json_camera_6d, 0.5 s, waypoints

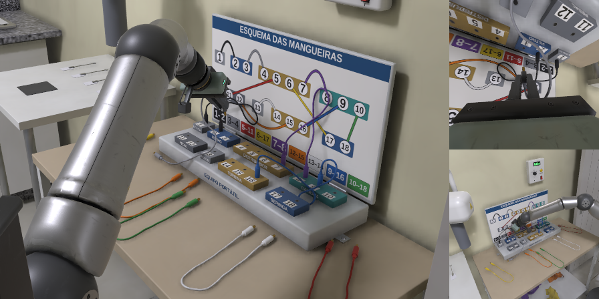R -7 -117 1342, 42 40 82, -88 -4 47, 10. Base. Camera 639, 1 -90 -43
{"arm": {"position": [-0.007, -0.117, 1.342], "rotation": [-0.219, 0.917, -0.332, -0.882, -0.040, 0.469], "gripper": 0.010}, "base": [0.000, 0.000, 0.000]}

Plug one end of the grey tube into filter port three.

{"arm": {"position": [0.011, -0.083, 1.369], "rotation": [-0.437, 0.876, -0.203, -0.793, -0.270, 0.546], "gripper": 0.000}, "base": [0.000, 0.000, 0.000]}
